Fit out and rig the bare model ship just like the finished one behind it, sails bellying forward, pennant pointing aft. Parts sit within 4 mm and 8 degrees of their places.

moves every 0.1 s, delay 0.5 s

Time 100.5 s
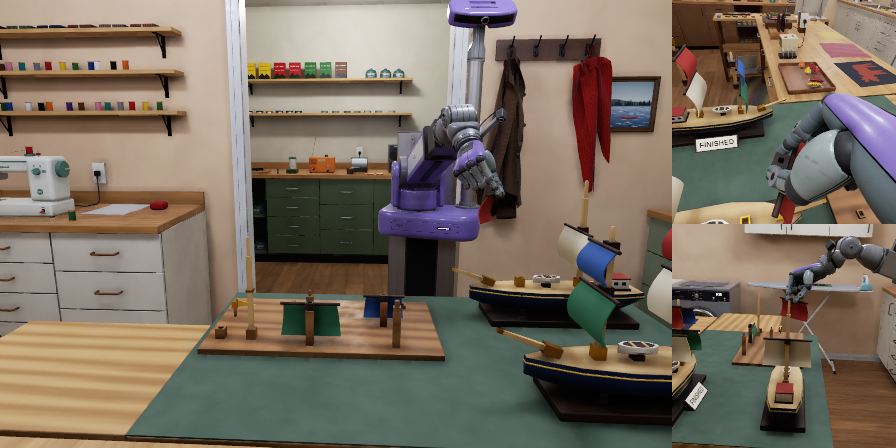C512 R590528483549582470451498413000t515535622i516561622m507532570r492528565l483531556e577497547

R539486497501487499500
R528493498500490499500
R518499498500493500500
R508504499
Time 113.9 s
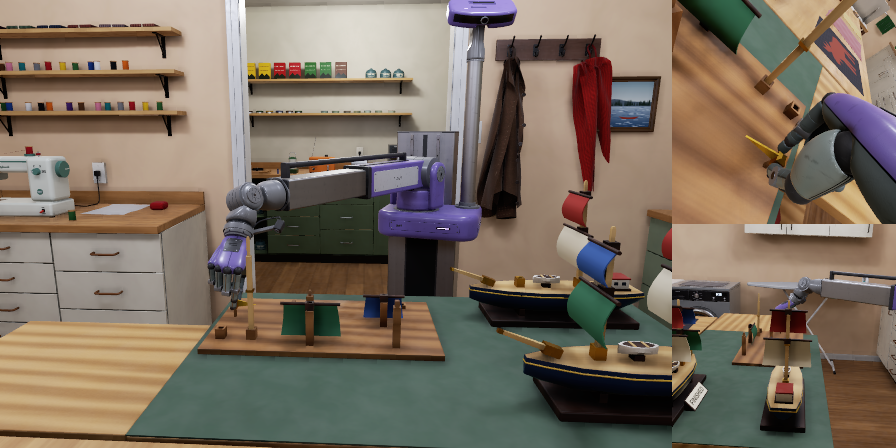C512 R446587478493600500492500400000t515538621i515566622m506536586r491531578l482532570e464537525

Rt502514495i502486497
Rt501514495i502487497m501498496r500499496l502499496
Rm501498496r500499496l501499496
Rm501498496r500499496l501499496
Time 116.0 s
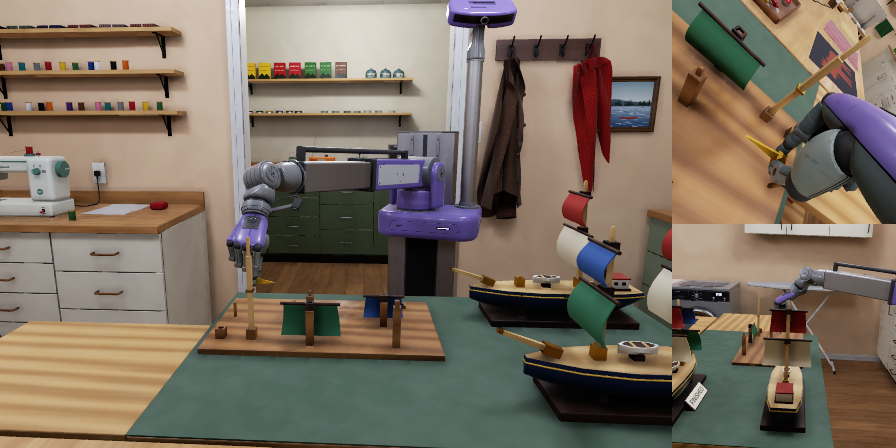C512 R461573478494600500492500400000t515540621i516562622m507532570r492528564l483531557e478524527

R553480502
R553480502
R553480503500500499500
R553479503
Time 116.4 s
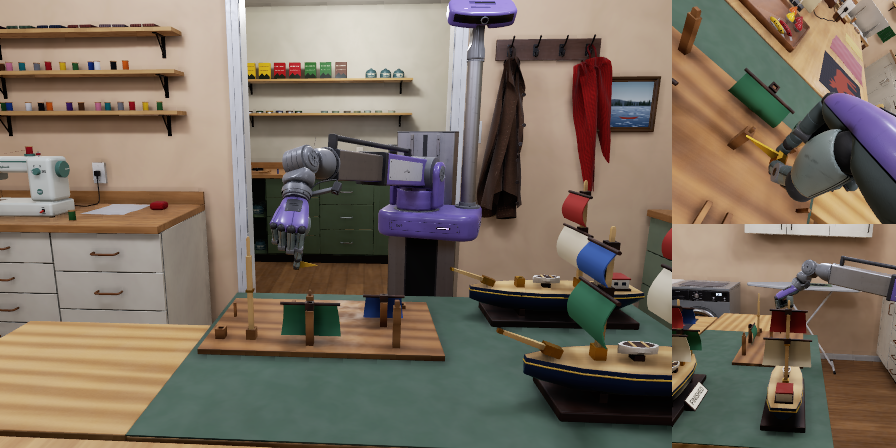C512 R484564479494600500493500400000t515540621i516562622m507532570r492529564l483531557e498517528

R552480503500500498500
R553480503
R553480503
R553480503
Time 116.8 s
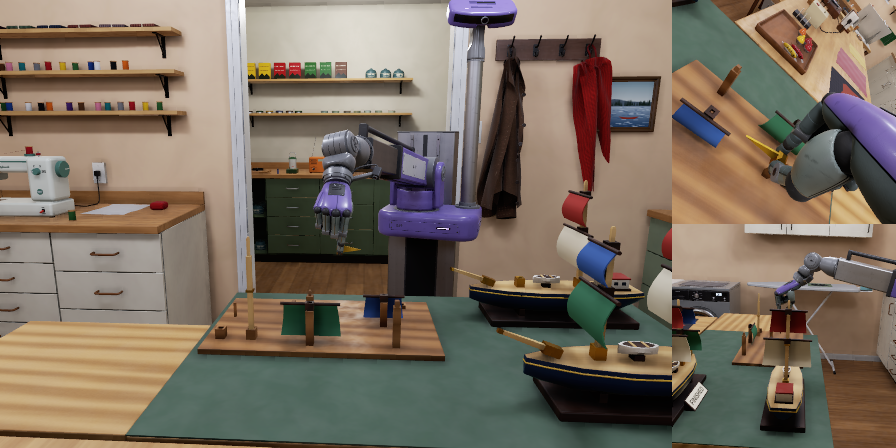C512 R508555479496600500493500400000t515540621i516562622m507532570r492529564l483531557e518510530

R553480503500500498500
R553480502
R552480502
R552480503499499499500
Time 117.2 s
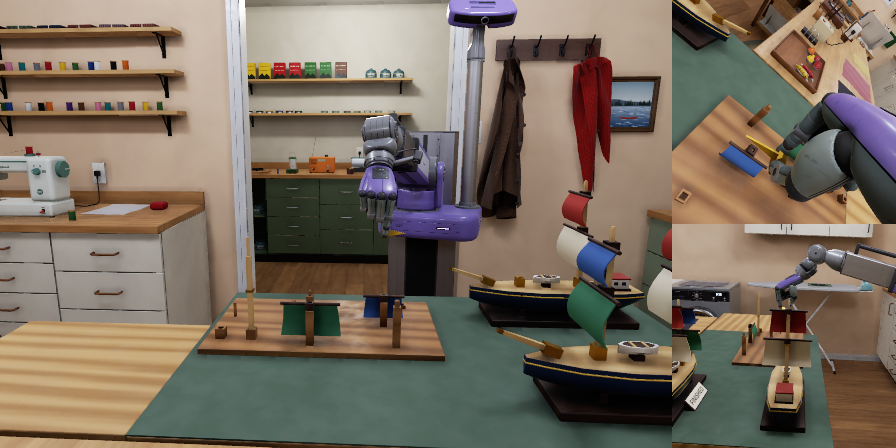C512 R530547479497600500493500400000t515540621i516562622m507532570r492529564l483531557e537503531

R552480503499499498500
R553480503
R552479503
R552480503500500499500
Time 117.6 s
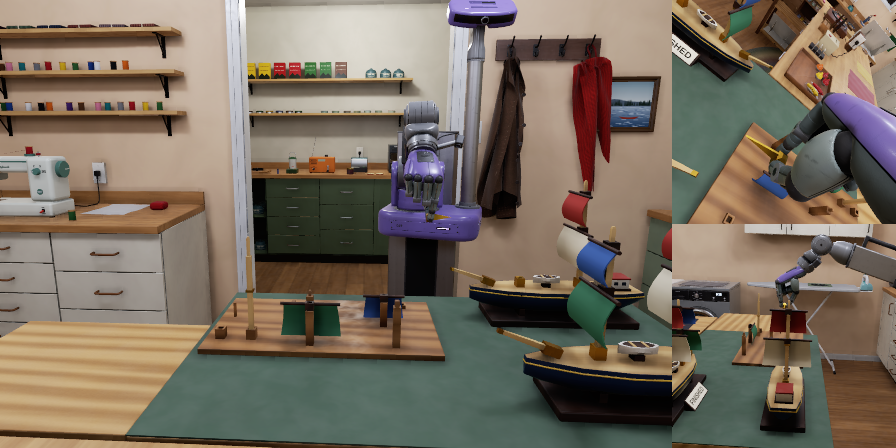C512 R554539480498600500492500400000t515540621i516562622m507532570r492529564l483531557e556496532

R552480503500500498500
R552480503
R552480503
R552480502500500499500
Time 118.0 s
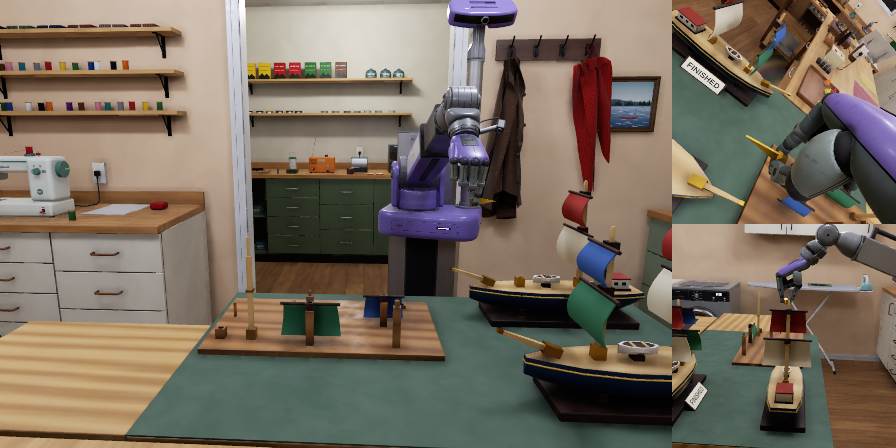C512 R577531480499600499493499400000t515540621i516562622m507532570r492529564l483531557e575489532

R553481502
R549483503500499498500
R544485503
R535490502
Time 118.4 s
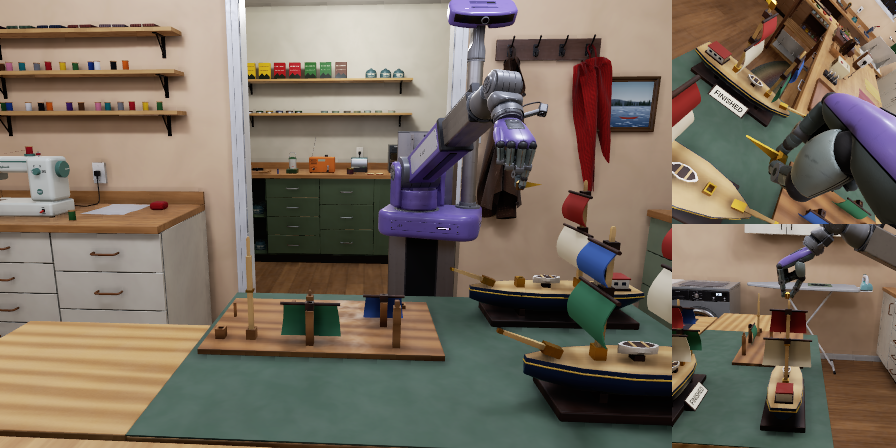C512 R599522480501600499493499400000t515540621i516562622m507532570r492529564l483531557e593482532

R525496501
R513502501
R505506502500500499500
R500507501
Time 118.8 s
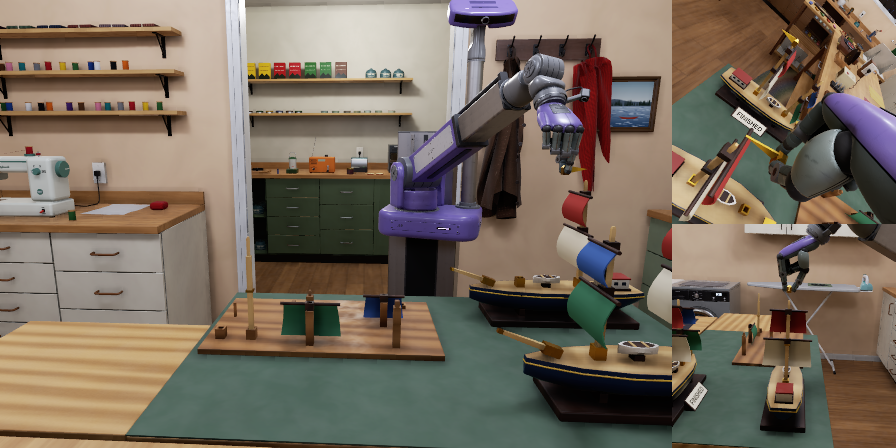C512 R621515481502600499493500400000t515540621i516562622m507532570r492529564l483531557e611476531

hold
hold
hold
hold
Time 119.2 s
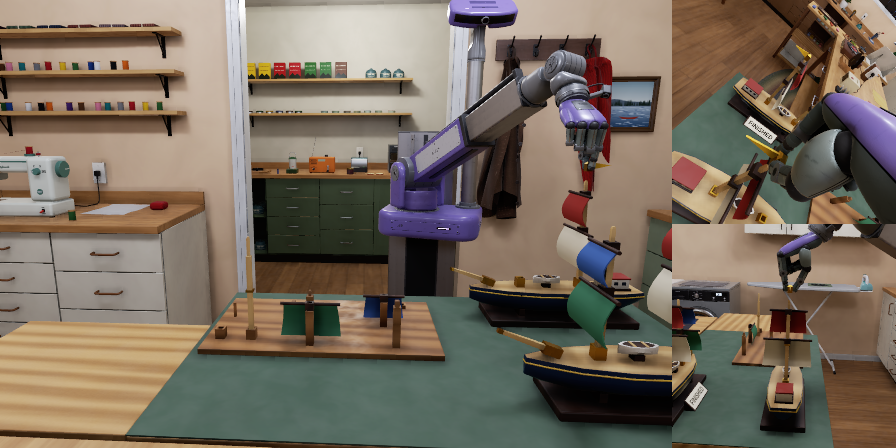C512 R629516481503600500493500400000t515540621i516562622m507532570r492529564l483531557e617476531

hold
R498499501
R497499501
hold
Rt503515494i502489498
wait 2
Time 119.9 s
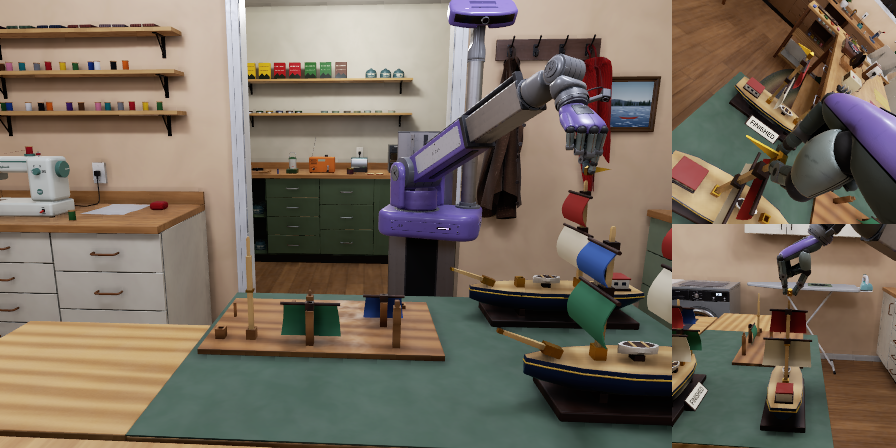C512 R629517481503600499493500400000t515540621i516562622m507532570r492529564l483531557e617477531

R499501501500501500500
R498503501501502499500
R498504501501502499500
R498504500
